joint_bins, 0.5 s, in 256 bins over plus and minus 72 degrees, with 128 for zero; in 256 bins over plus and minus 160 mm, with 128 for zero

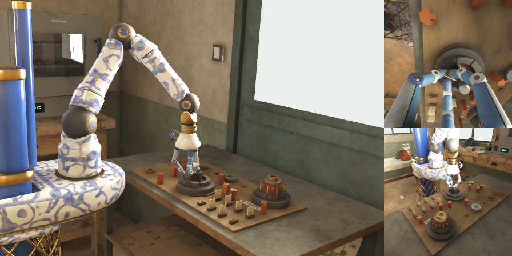R joints -26 32 -54 123 39 43 -30, 416 -124 80, 1 -1 -100, 91 -41 1, 13, tips 0 -16 147, 11 6 146, -13 6 146. Torso joints 530. Base. Camera -487 -1284 583, 60 76 -23, 79 -61 5

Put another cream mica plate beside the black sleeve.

122 121 118 124 118 138 131 46 128 124 128 130 129 129 125 131 129 128 128 128 128
